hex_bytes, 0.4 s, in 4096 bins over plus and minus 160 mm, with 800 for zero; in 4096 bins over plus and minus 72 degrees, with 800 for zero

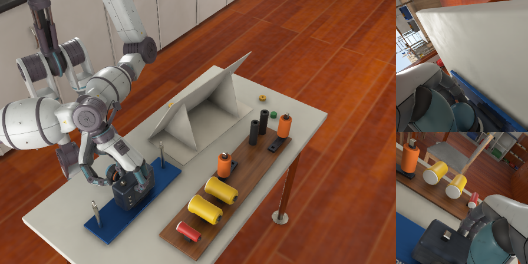R -212 960 778, -6 100 4, 80 7 -60, 54, tips 21 20 153, 33 94 155, 9 94 154. L -284 1003 838, 83 19 -53, 56 -34 75, 51, tips 22 -22 153, 34 -92 155, 9 -93 154. Base. Camera 1080, 0 70 71, 100 0 0

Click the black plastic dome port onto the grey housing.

800800800800800800AD780B8647ED8007CC8017F57D87F67FF801828800800800B2B800800800800800800800800800800800800
